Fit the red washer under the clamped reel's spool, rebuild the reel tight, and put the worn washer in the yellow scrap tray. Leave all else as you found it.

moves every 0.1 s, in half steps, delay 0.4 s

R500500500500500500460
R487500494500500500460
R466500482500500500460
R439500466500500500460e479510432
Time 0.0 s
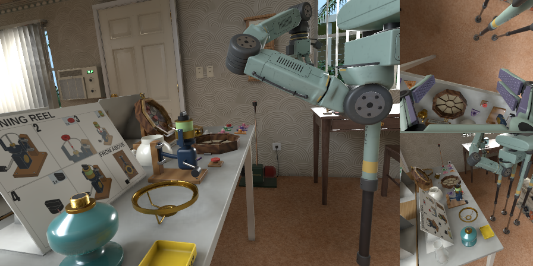C511 R599505506500600500498500400120e535481453

R413498451500500500460e477508397
R396496442500500500460e485500368
R388498441500500500460e499494358
R387498439500500500468e512494364
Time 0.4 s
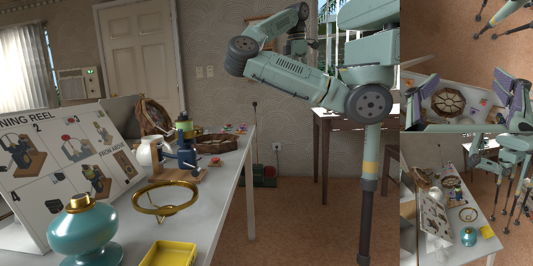C511 R594505504500600500498500400102e534482450

R390498439e522496380
R388500441e532492390
R387500439e532498406
R389500439e531500422
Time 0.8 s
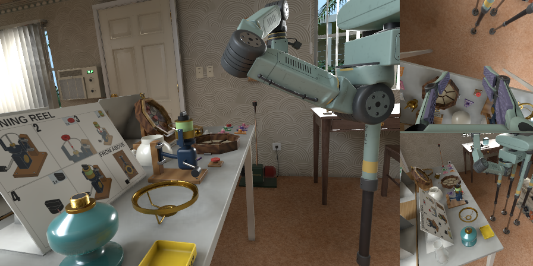C511 R571505491501600501498501400066e531483423

R390500441e533494435
R386502441e529496446
R388502441e527494460
R388504443e521494471
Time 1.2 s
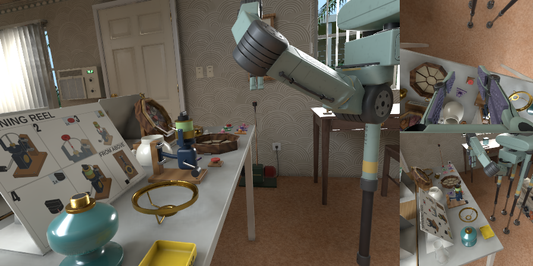C511 R547505478501600501498501400048e536483399

R388504441e509504481
R388506441e497512491
R388510443e505496497
R399512449e506490501
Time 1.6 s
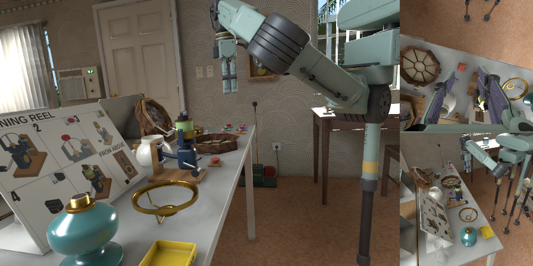C511 R522505465501600501498501400048e542483386

R418512456
R444514472
R466514486
R486510498
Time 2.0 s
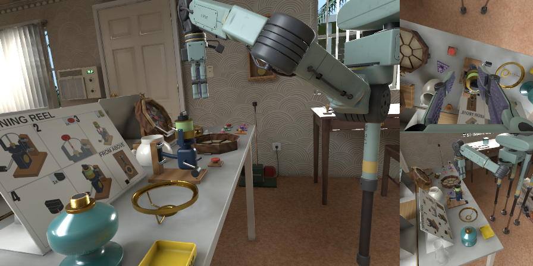C511 R498507452501600501498501400048e544484383

hold
hold
hold
R495514503500520502497
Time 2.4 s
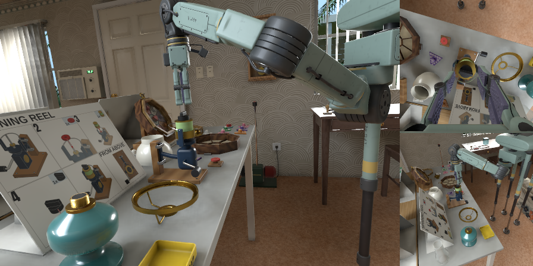C511 R488509446501600501498501400048e543485384

R491528505500544500500
R493538505500558500500
R498540502500564500500e502510490
R500532500500562500500e506502491
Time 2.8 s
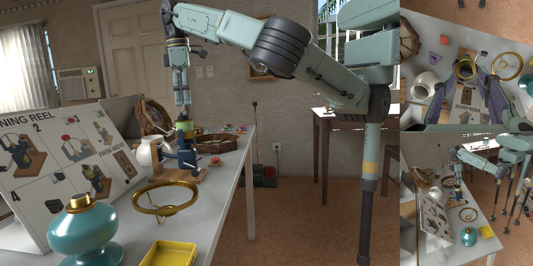C511 R488510446500600500496500400048e543485384

R500520500500552500500e501508494
R500512500500530500500
R500504500
hold
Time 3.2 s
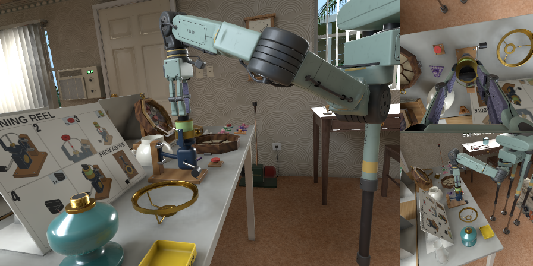C511 R487518447500600500454500411045e541489383

hold
R500500500500500500460
R500500500500500500460
R500500500500500500460
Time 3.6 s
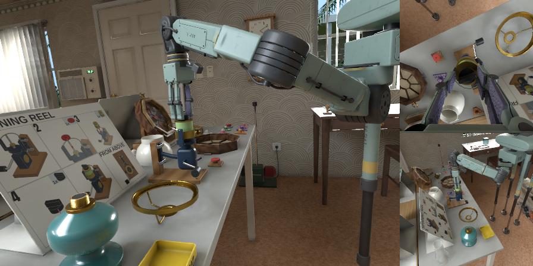C511 R487520447500600500438500421045e541491382

R500500500500500500460
hold
hold
R502500502500496500500
R502500500500482500500
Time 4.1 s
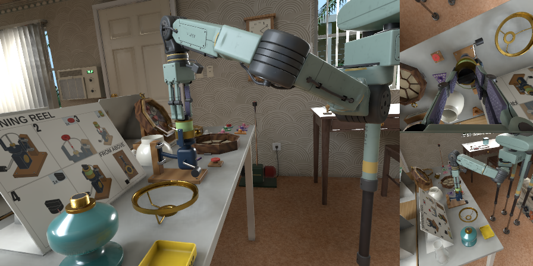C511 R486520447500600500438500421037e541491382

R502500500500462500500
R500500500500428500500
R500500500500400500500
R500500500500386500500
